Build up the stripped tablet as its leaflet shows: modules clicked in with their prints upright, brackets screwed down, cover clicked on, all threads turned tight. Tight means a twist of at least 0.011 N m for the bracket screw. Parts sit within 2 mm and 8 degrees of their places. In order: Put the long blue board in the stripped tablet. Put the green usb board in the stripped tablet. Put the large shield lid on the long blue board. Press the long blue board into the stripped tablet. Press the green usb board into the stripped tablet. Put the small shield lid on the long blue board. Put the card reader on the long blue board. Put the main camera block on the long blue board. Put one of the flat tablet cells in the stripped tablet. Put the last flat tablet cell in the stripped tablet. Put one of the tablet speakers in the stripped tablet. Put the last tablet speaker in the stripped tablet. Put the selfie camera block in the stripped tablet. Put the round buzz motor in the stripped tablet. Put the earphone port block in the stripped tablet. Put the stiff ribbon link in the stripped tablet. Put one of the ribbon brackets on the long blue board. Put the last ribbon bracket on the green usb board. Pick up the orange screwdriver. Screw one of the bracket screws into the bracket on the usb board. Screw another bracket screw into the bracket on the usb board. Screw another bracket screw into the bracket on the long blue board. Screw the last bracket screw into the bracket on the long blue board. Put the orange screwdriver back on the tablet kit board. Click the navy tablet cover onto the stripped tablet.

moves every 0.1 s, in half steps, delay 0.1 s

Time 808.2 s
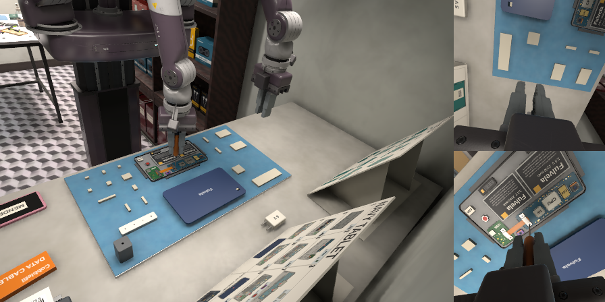C537 R480622402499600501599501511016e452500413 L540590418500600499435501576014e501488457

R497502499500618500500
R497502499500618500500
R497502499500618500500
R496502500500618500500
R496502500500618500500
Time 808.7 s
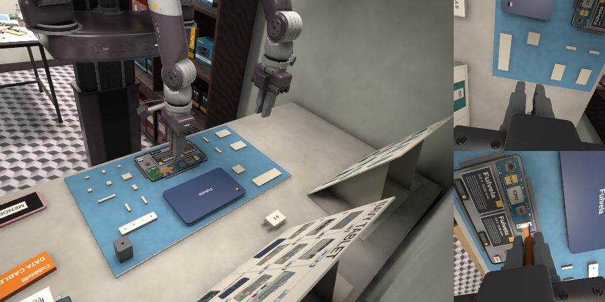C537 R481622401499600500552501415016e452500413 L540590418501600499435501576014e501488457

R496502500500618500500
R496502500500618500500
R494502499502618499500
R494502499502618499500
R494502499500620500500
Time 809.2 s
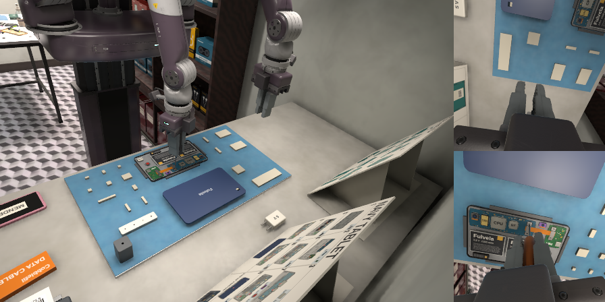C537 R481622401499600500446500416016e452500413 L540590418500600499435501576014e501488457

R496502500500618500500
R496502500500618500500
R496502500502618499500
R494502502502618499500
R494502502500618500500
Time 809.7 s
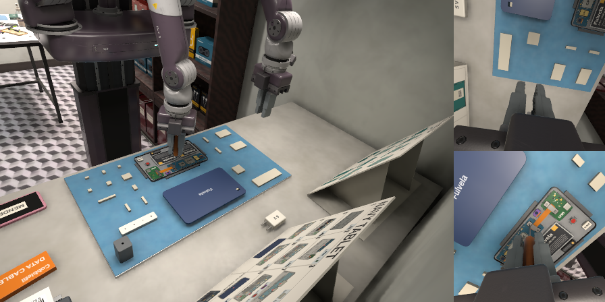C537 R480622401499600500401499512016e452500413 L540590418501600499435501576014e501488457

R494502502500618500500
R494502502500618500500
R494502502500618500500
R494502502500618500500
R495502503500610500500
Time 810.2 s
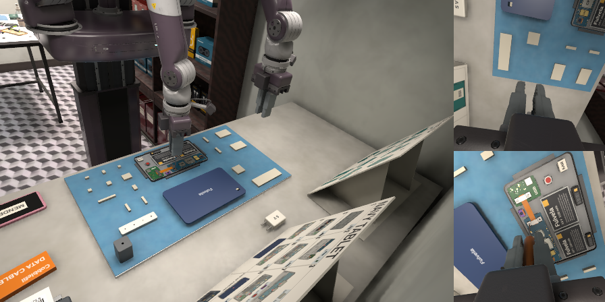C537 R480622401499600500468499595016e452500413 L540590418500600499435501576014e501488457

R497498502500568500500
R496494500500516500500
R497492499500454500500
R497496499500406500500
R497498499502386499500
